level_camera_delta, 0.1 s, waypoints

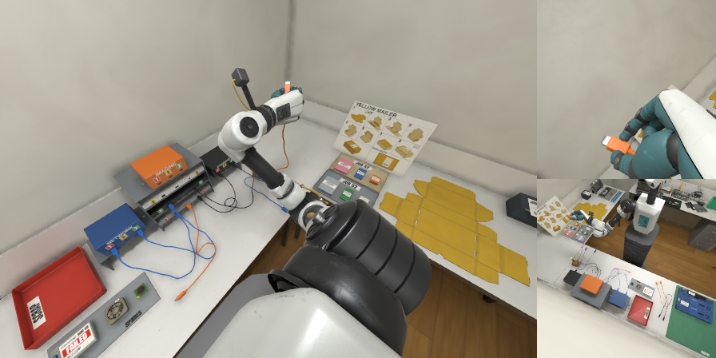R 54 215 530, 6 11 99, 98 -17 -4, 5, tips 16 33 124, 16 61 125, 7 45 63, -10 43 56, -22 41 51. Base. Head -50 48. Camera 748, 0 75 67, 100 0 0

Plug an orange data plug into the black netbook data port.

R489447472505499501495t501511497i502488496m500500500r500500500l501500501 B500500499 E501500
